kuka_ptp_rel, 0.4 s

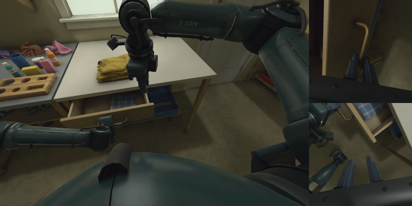R joints 101 25 -87 104 -83 96 14, 423 -60 957, 9 -4 -100, 90 -41 10, 28. L joints 75 33 -118 117 15 -75 20, 452 109 716, 69 -1 -72, -72 0 -69, 12. Torso joints 301. Base. Head -14 49. Camera 105 -18 1227, 64 -16 -75, -24 -97 0

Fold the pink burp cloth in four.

R: PTP_REL {A1 1.17, A2 6.97, A3 1.67, A4 7.19, A5 -0.44, A6 1.58, A7 -13.97}
L: PTP_REL {A1 0.82, A2 -0.71, A3 1.48, A4 -5.37, A5 2.49, A6 4.50, A7 -2.81}
L: GRIP(0.0)
